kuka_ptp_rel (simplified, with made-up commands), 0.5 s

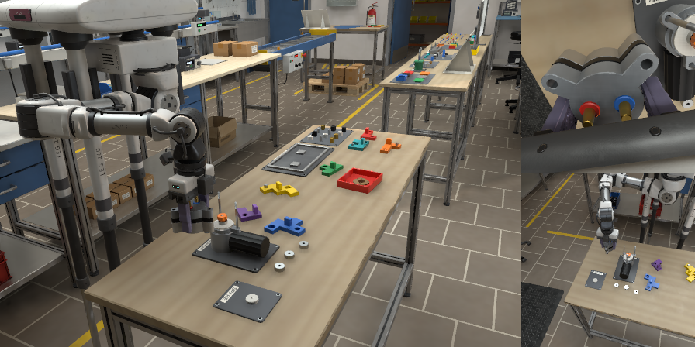R joints 89 97 -87 119 97 -90 18, 609 -206 142, 0 -1 -100, -21 98 -1, 58. Torso joints 664. Base. Camera 1315 -788 628, -60 70 -39, 76 64 -4

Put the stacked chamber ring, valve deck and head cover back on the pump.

PTP_REL {A1 -5.68, A2 4.29, A3 6.17, A4 9.58, A5 7.26, A6 -0.48, A7 16.09}
GRIP(47.8)
